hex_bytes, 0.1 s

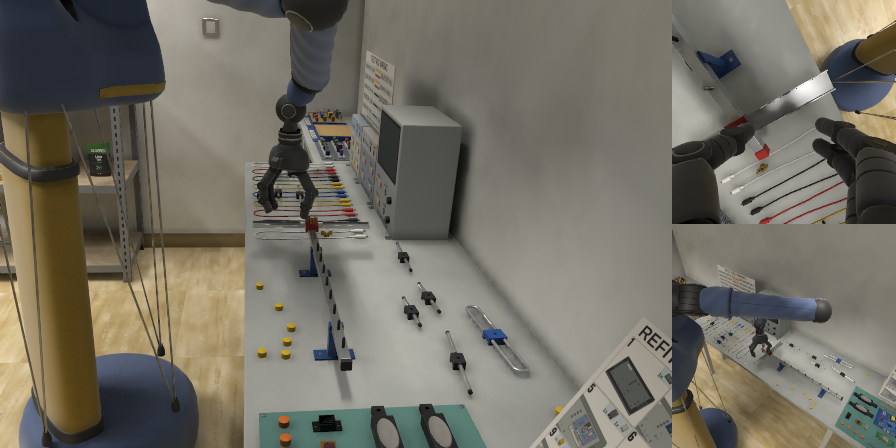R -97 554 1510, 0 100 -1, -89 0 45, 78, tips 0 -51 177, 15 50 178, -15 50 178. Base. Camera 676, 2 37 93, 100 -6 0

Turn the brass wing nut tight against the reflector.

7DC8057FD8008008007D0800800800800800800800800800800800800
